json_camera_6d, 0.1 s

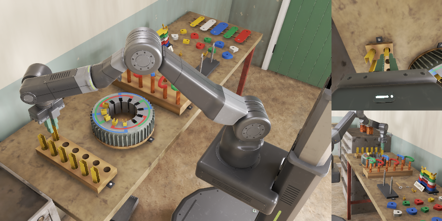R -413 63 1089, -5 74 68, 54 -55 64, 13. Base. Camera 891, 5 -74 -67
{"arm": {"position": [-0.413, 0.063, 1.089], "rotation": [-0.843, -0.393, 0.368, 0.536, -0.552, 0.639], "gripper": 0.013}, "base": [0.000, 0.000, 0.000]}

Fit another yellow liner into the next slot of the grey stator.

{"arm": {"position": [-0.413, 0.061, 1.088], "rotation": [-0.843, -0.392, 0.368, 0.536, -0.553, 0.638], "gripper": 0.010}, "base": [0.000, 0.000, 0.000]}
